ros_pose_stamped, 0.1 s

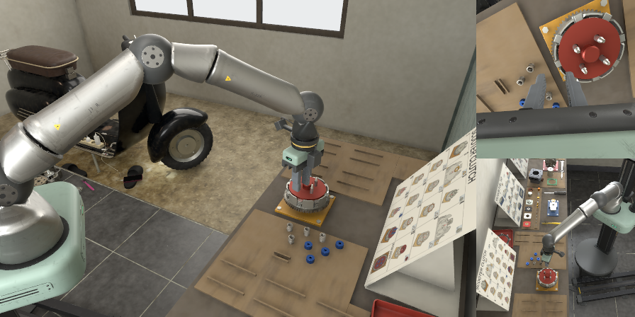R 700 -27 907, 0 0 -100, 93 37 1, 28. Base. Camera 289 -691 1506, 28 78 -56, 94 -35 -3
pose: {position: {x: 0.6997, y: -0.0266, z: 0.9071}, orientation: {x: 0.561, y: 0.828, z: 0.002, w: 0.001}}
gripper: {position: 0.0284}
base: {forward: 0.0000, left: 0.0000, turn_left: 0.000}

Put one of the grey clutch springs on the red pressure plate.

pose: {position: {x: 0.6645, y: -0.0547, z: 0.8851}, orientation: {x: 0.654, y: 0.756, z: 0.002, w: 0.002}}
